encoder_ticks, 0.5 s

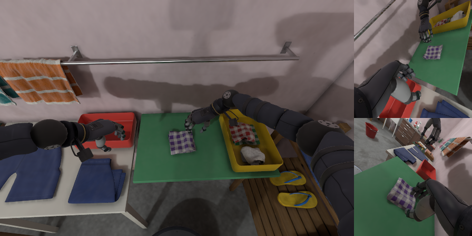R joints 63 27 -85 57 122 -60 -88, 569 -90 903, -2 14 -99, -14 98 14, 41, tips 15 19 125, 21 74 125, 4 75 125, -12 76 122, -28 78 109. L joints 96 74 -123 128 48 -30 38, 439 228 1013, 7 -5 -100, -80 60 -9, 43, tips 15 -18 124, 21 -76 125, 4 -76 125, -13 -76 122, -28 -79 109. Torso joints 820. Base. Head 0 50. Camera 127 0 1527, 64 0 -77, 0 -100 0
2770,2350,1082,2691,3435,1364,1052,41,15,19,125,21,74,125,4,75,125,-12,76,122,-28,78,109,3145,2893,643,3501,2590,1707,2476,43,15,-18,124,21,-76,125,4,-76,125,-13,-76,122,-28,-79,109,820,0,0,2048,2048,2618

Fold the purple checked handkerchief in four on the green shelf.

2796,2365,1057,2722,3451,1372,1073,41,15,19,125,21,74,125,4,75,125,-12,75,122,-28,77,109,3180,2903,642,3514,2639,1688,2444,44,15,-18,124,21,-76,125,4,-76,125,-13,-76,122,-28,-79,109,805,0,0,2048,2049,2618
